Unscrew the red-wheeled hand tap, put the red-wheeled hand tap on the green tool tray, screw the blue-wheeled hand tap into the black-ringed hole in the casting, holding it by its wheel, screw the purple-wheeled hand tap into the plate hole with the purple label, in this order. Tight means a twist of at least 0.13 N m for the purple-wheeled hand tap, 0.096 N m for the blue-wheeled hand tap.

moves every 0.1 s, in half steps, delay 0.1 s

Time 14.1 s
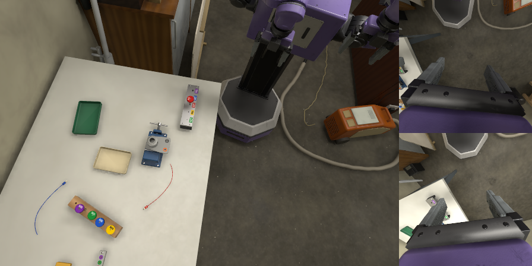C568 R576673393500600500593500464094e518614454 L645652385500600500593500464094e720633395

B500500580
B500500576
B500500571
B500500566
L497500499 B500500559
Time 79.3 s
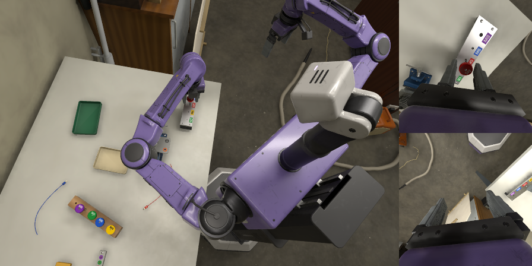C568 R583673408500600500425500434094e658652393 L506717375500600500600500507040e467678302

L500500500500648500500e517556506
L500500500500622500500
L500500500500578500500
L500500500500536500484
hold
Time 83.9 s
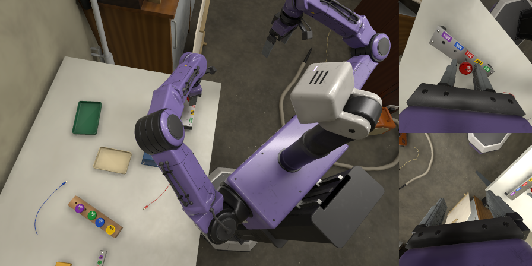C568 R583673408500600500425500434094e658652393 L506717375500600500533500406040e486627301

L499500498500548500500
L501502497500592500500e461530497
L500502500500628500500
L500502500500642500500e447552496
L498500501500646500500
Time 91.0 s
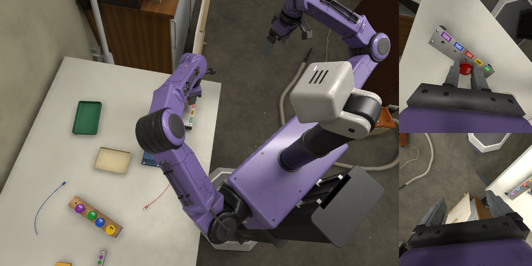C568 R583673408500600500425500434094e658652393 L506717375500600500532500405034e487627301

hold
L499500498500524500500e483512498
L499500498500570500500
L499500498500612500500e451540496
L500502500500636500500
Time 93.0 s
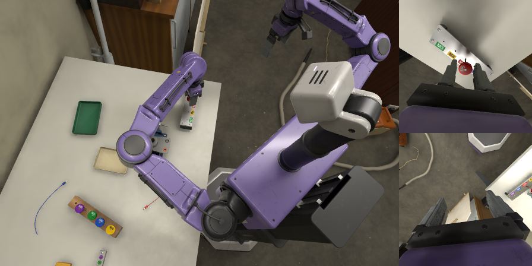C568 R583673408500600500425500434094e658652393 L506717375500600500473500596040e466660301

L500502500500648500500e498558504
L500502500500648500500
L500502500500648500500e503556505
L500500500500648500500
L500500500500648500500e509556507
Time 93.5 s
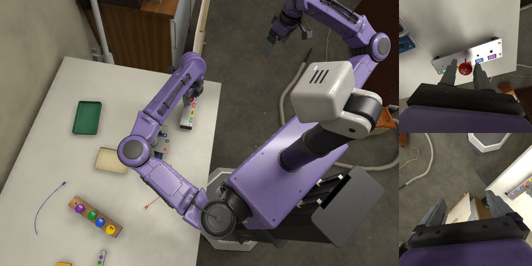C568 R583673408500600500425500434094e658652393 L506717375500600500570500572040e466671302

L500500500500648500500
L500502500500648500500e512558505
L500502500500648500500
L500502500500648500500e518556508
L500500500500622500500
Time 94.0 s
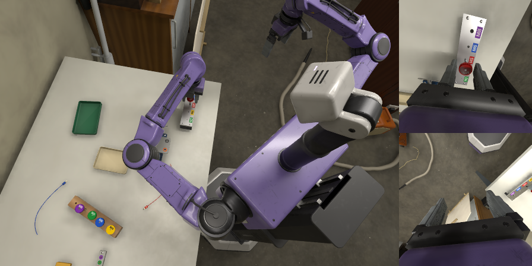C568 R583673408500600500425500434094e658652393 L506717375500600500597500476040e468682303

L500500500500578500500
L500500500500536500484
hold
hold
hold
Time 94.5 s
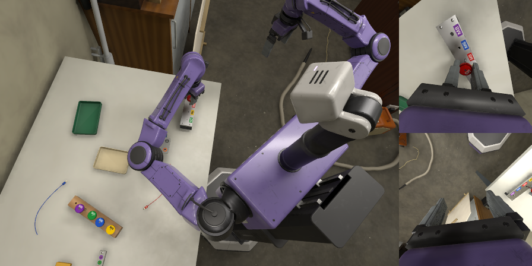C568 R583673408500600500425500434094e658652393 L506717375500600500570500428029e470687304

L499500498500474500500
L499498498501430502493
L499498498501388502504e485460495
L499496498500364500500
L499496498500354500500e487452494
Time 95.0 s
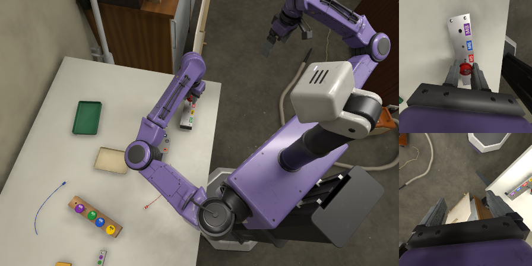C568 R583673408500600500425500434094e658652393 L506717375500600500591500460029e468684303

L499494498500352500500
L499494498500350500500e491446496
L500494500500350500500
L500494500500350500500e496442498
L500494500500352500500
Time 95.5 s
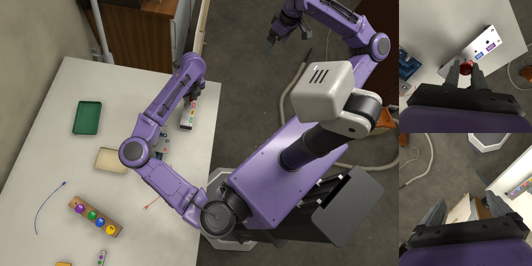C568 R583673408500600500425500434094e658652393 L506717375500600500581500558029e466674302

L500494500500352500500e501444497
L500494500500352500500
L500494500500350500500e505446497
L500494500500350500500
L500494500500352500500e511446498
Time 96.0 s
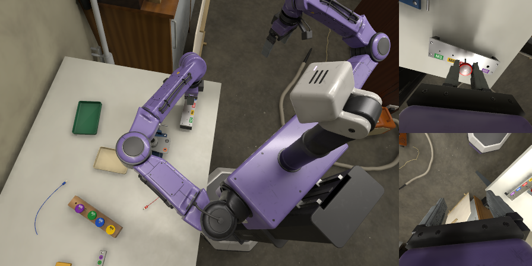C568 R583673408500600500425500434094e658652393 L506717375500600500490500600029e466662301

L500494500500352500500
L500494500500352500500e515446498
L500494500500352500500
L500494500500352500500e521446500
L500494500500352500500e523446500
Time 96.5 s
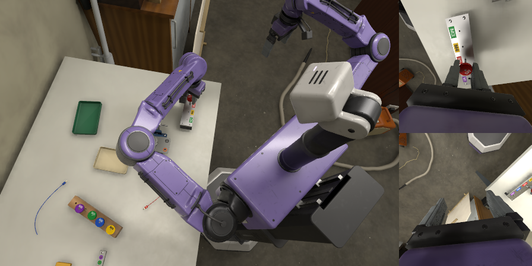C568 R583673408500600500425500434094e658652393 L506717375500600500409500542029e468651300

L500494500500352500500
L500494500500352500500e528448500
L500494500500352500500
L500494500500350500500e535448500
L500494500500350500500
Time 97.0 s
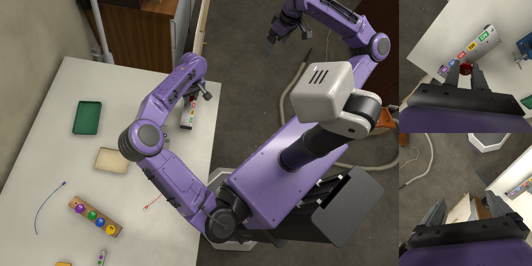C568 R583673408500600500425500434094e658652393 L506717375500600500418500443029e473641301

L500494500500352500500e542448501
L500494500500352500500
L500494500501352502500e549450501
L497494499501376502500
L497494499501420502500
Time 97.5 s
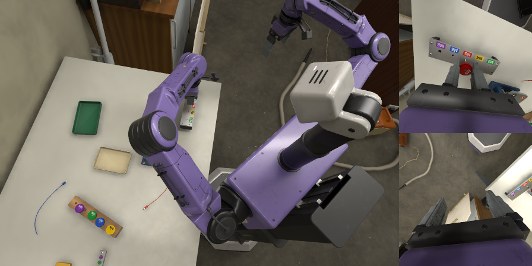C568 R583673408500600500425500434094e658652393 L506717375500600500509500400029e482630301

hold
hold
hold
hold
L499494498500502500511
hold
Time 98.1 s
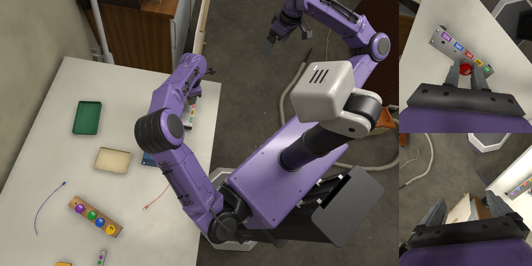C568 R583673408500600500425500434094e658652393 L506717375500600500533500406029e486627301

hold
hold
L500502500500508500500
L500502500500546500500
L500502500500592500500e467530499
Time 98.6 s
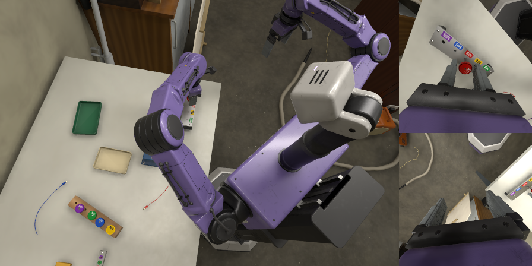C568 R583673408500600500425500434094e658652393 L506716375500600500532500405040e486627301

L500500500500628500500e452544498
L500500500500642500500
L498500501500646500500e452554498
L500502500500648500500
L500502500500648500500e460556498
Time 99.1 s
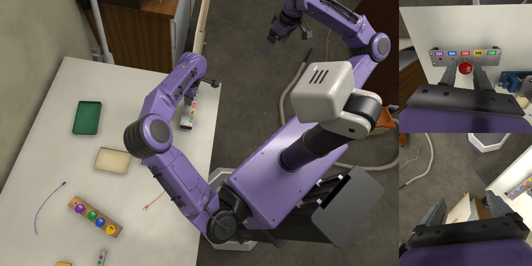C568 R583673408500600500425500434094e658652393 L506716375500600500455500411040e478634300

L500500500500648500500e463558501
L499500498500648500500
L500500500500648500500e470558501
L500502500501648502500
L500502500500648500500e478556501
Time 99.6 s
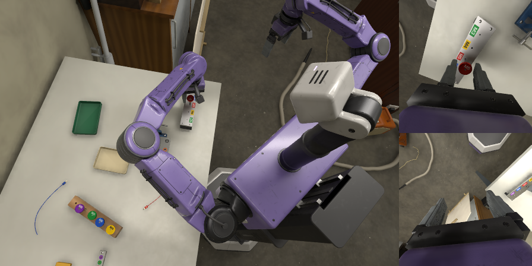C568 R583673408500600500425500434094e658652393 L506716375500600500400500494040e471645300

L500502500500648500500
L500500500500648500500e483558503
L500500500500648500500
L500500500500648500500e489554502
L500500500500648500500e492552502
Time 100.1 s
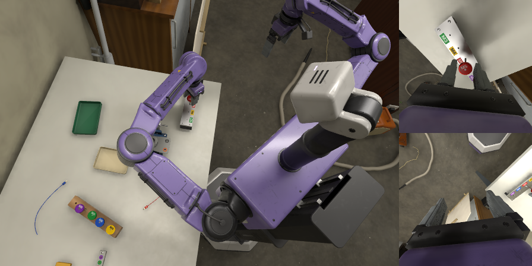C568 R583673408500600500425500434094e658652393 L506717375500600500445500583040e467657301

L500502500500648500500
L500500500500648500500e495558503
L499502498500648500500
L500502500500648500500e499556503
L500502500500648500500
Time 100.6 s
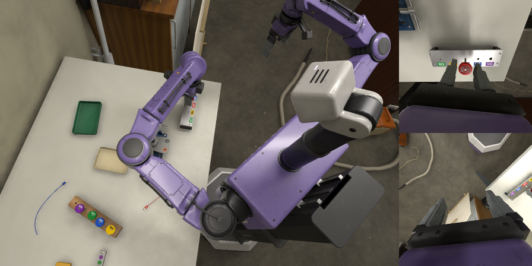C568 R583673408500600500425500434094e658652393 L506717375500600500544500590040e466667302

L500502500500648500500e504554502
L500498500500648500500
L500500500502648499500e509558504
L502500499500648500500
L502502499500648500500e518560508
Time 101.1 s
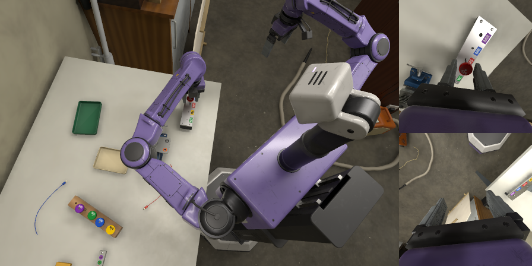C568 R583673408500600500425500434094e658652393 L506717375500600500600500507040e467678303

L500502500500640500500
L498502501500602500500
L498500501500556500484
hold
hold
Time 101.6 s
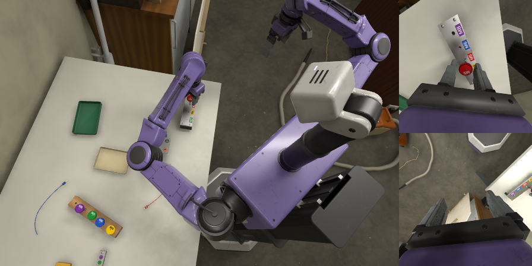C568 R583673408500600500425500434094e658652393 L506717375500600500571500430038e469687304

hold
L500500500500492500500
L500498500500454500493
L500498500500408500504e488468495
L500496500500372500500
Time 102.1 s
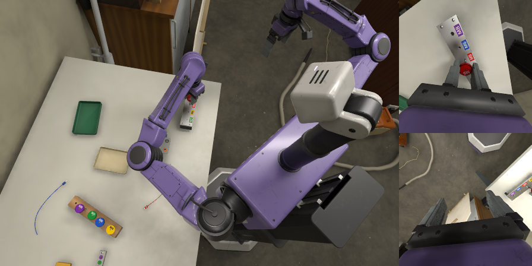C568 R583673408500600500425500434094e658652393 L506717375500600500574500432029e469686304

L499496498500358500500e485450495
L499494498500354500500
L499494498500352500500e491448496
L500494500498352501500
Re502496499 L500494500498352501500e496444498
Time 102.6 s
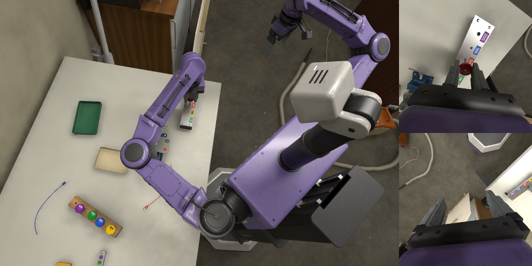C568 R583673408500600500425500434094e658652393 L506717375500600500598500521029e466676302

L500494500500352500500
L500494500500352500500e500444496
L500494500500352500500e502444496
L500494500500350500500e505446497
L500494500499350503500e505448497
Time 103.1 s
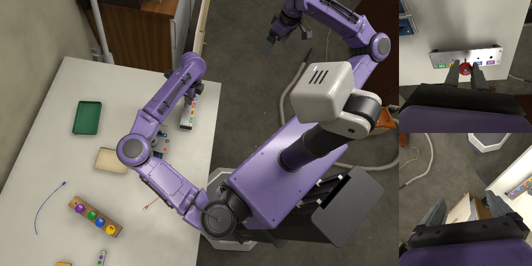C568 R583673408500600500425500434094e658652392 L506717375501600500532500595029e466666301

L500494500498352501500
L500494500498352501500e511446498
L500494500500352500500
L500494500500352500500e517444497
L500494500500352500500
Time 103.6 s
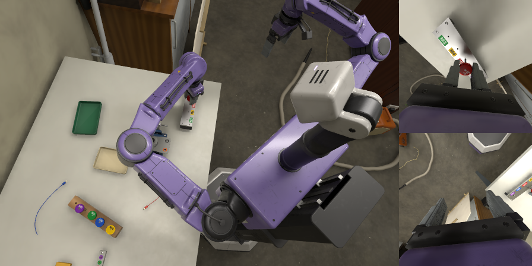C568 R583673408500600500425500434094e658652392 L506717375500600500434500575029e467655301

L500494500500352500500e522444499
L500494500500352500500
L500494500500352500500e527446498
L500494500500352500500
L500494500500350500500e535446500
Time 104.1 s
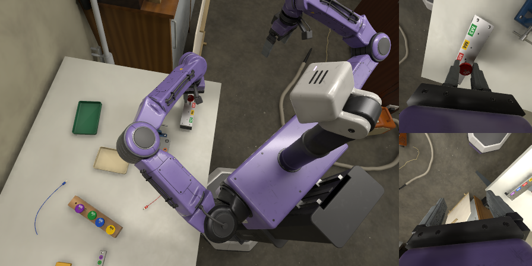C568 R583673408500600500425500434094e658652392 L506717375500600500402500481029e472643300

L500494500500350500500
L500494500500352500500e540448502
L500494500500352500500
L499498498500352500500e548454502
L499500498500360500500
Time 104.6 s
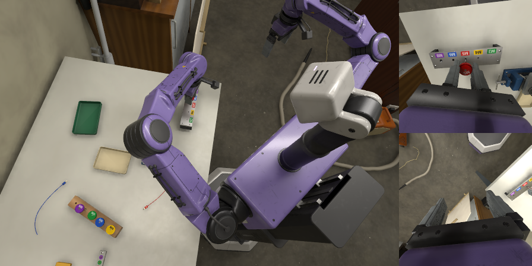C568 R583673408500600500425500434094e658652392 L506716375500600500468500405029e480632301

L497498499500398500500
L498494501
L500494500
L500496500500494500500
hold
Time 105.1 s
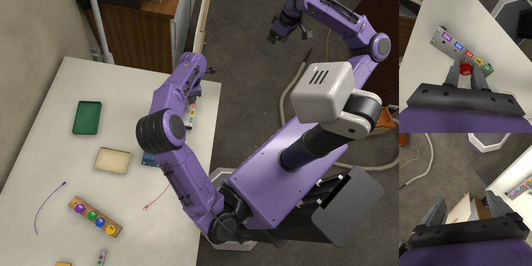C568 R583673408500600500425500434094e658652392 L506716375500600500532500405029e487626301

hold
hold
L500486500e495498496
L499472498e495494491
L486448496500496500500e493486481
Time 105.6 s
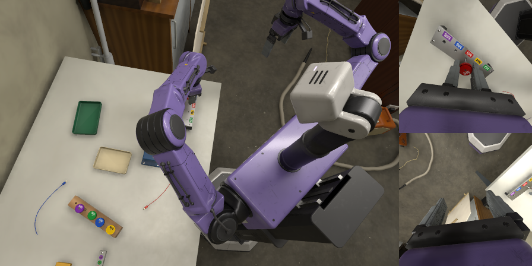C568 R583673408500600500425500434094e658652392 L506715375500600500533500406029e487626301

L468434493500492500500e493480472
L428442489500484500500e480486465
L389462484498476501500e466496462
L355484478498466501500e454506462
L337494475500458500500e453512463
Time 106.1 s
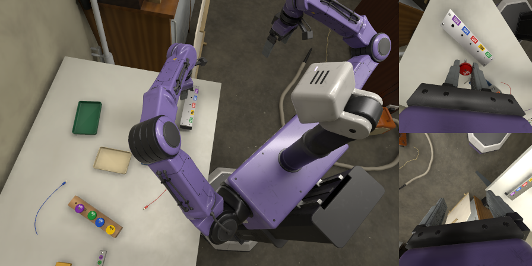C568 R583673408500600500425500434094e658652392 L494704373500600500542500409029e484623295

L332500474500450500500e456516468
L332500474500442500500e462520474
L333498475503436498500e461524477
L332500478511432491500e456530472
L333500480527430482500e442536453
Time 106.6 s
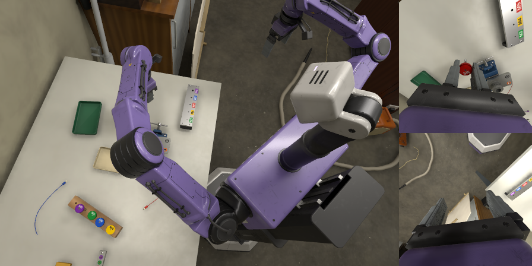C568 R583673408500600500425500434094e658652392 L460704369501600501573500431029e475627289

L333498484541430476500e434542434
L332496487553432476500e432548424
L331494488555436479500e439554427
L328496487552442486500e447558441
L331496488546450492500e456562461
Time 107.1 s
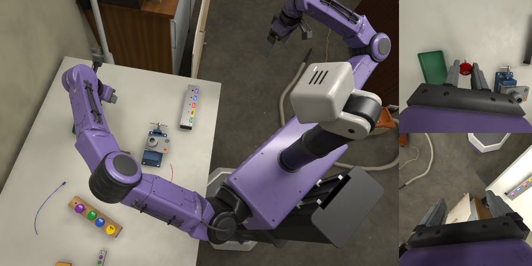C568 R583673408500600500425500434094e658652392 L426703366510594533596500472029e462635277

L347506488539458496500
L373518489531468498500
L413540493523476500500
L450554497515484503500
L479552500508492502500
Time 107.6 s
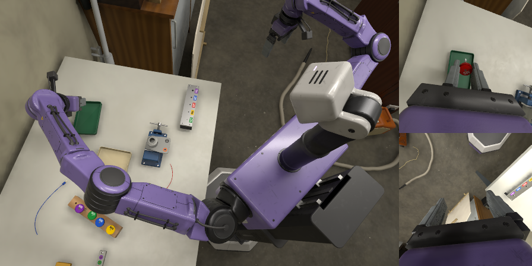C568 R583673408500600500425500434094e658652392 L399707363502583555600499497029e455648272

L494536501
L499518503
hold
hold
hold
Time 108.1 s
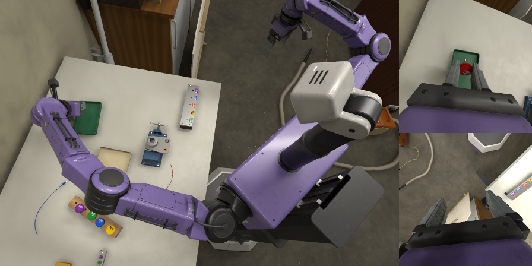C568 R583673408500600500425500434094e658652392 L398713363500582557600500500029e454651272

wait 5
L504514500500500500508
L506528499
L506548499
L504556500
L503554501
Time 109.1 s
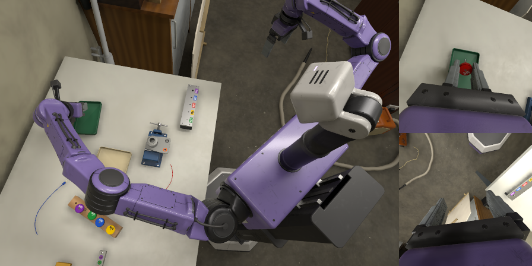C568 R583673408500600500425500434094e658652392 L398717364500582557600500500029e454652272

L502546499
L501536497
L500532493
L500528488
L501526481
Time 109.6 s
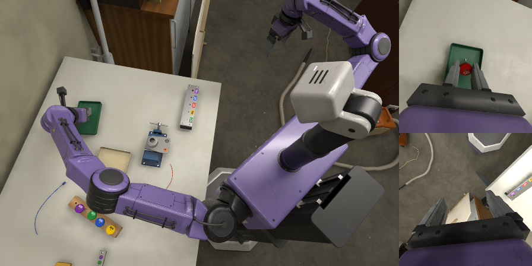C568 R583673408500600500425500434094e658652392 L399726363500582557600500500029e453656273

L500526479500500500508
L500526479
L500526484
L500522488
L500516493
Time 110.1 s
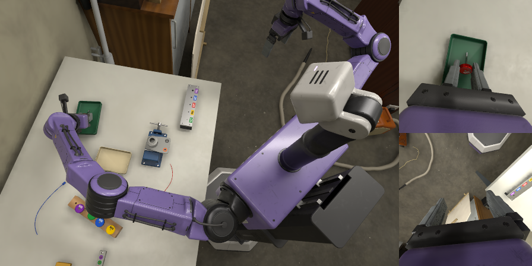C568 R583673408500600500425500434094e658652392 L399731360500582557600500500029e452657270

L500508496500500500513
hold
L500500500
hold
hold
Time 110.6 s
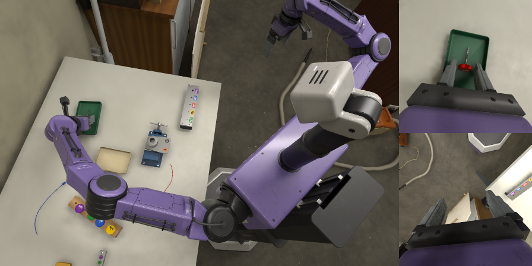C568 R583673408500600500425500434094e658652392 L399733359500582557600500500042e452658270

L500482500e500494493
L500460500500500500510e501484490
L502420499500504500500e504468486
L504392495496512500500e508458490
L509386481493524500500
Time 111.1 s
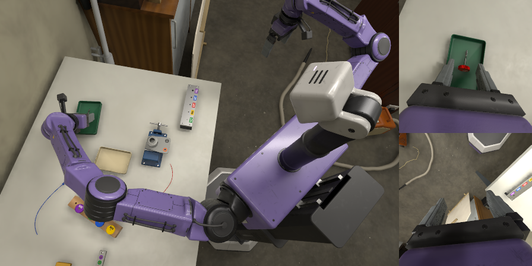C568 R583673408500600500425500434094e658652392 L399726359501582557600500499052e452656268

L518402459488540500500
L531436419483558503500
L544466381480574505500
L552488351476590510500
L556496335473600513500e502492416
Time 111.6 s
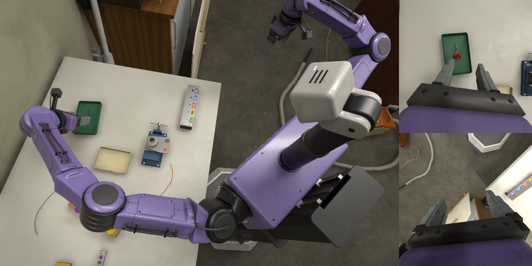C568 R583673408500600500425500434094e658652392 L404711345516587546594501466052e453649263

L555500329473608518500e506496408
L554500327475612521500e509502397
L551500326477614525500e517510386
L549500327481614527500e523528373
L548500328487612529500e533560358
